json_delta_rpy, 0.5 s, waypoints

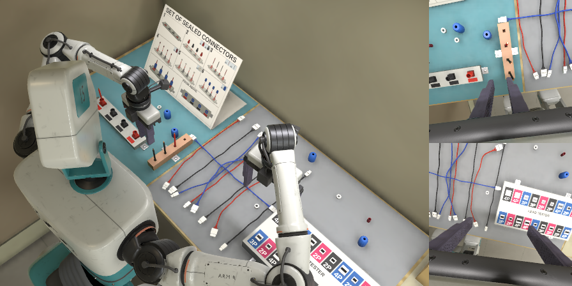R 370 -315 235, 0 0 -100, 0 -100 0, 128. L 337 135 125, 0 1 -100, -10 -99 -1, 29. Base. Camera -153 -602 1278, 43 39 -81, 67 -74 0

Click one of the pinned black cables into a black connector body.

{"right": {"position": {"x": -0.1, "y": 0.2, "z": 0.0}, "rotation": {"roll": 0.1, "pitch": 0.0, "yaw": 0.0}}, "left": {"position": {"x": -3.5, "y": -28.3, "z": -1.0}, "rotation": {"roll": -0.7, "pitch": 0.0, "yaw": 0.0}}}
